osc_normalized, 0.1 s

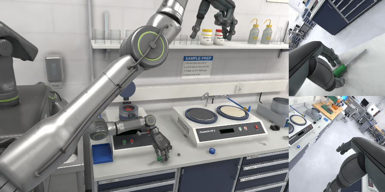R 710 42 827, 0 -1 -100, 100 1 0, 114, tips 18 -13 147, 28 124 148, 8 125 149, -12 48 79, -25 47 71. L 725 406 21, 20 7 -98, -32 95 0, 42, tips 18 -26 148, 28 -85 149, 8 -86 149, -12 -48 79, -25 -47 71. Camera 263 -644 902, 28 88 -38, 96 -28 5

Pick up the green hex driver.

[0.000, 0.000, 0.000, 0.000, 0.000, 0.000, -1.00, 0.000, 0.000, 0.000, 0.000, 0.000, 0.000, 0.000, 0.000, 0.000, 0.000, 0.000, 0.000, 0.000, 0.000, 0.000, 0.000, -0.001, -0.012, 0.000, 0.000, 0.000, 0.27, 0.000, 0.000, 0.000, 0.000, 0.000, 0.000, 0.000, 0.000, 0.000, 0.000, 0.000, 0.000, 0.000, 0.000, 0.000]
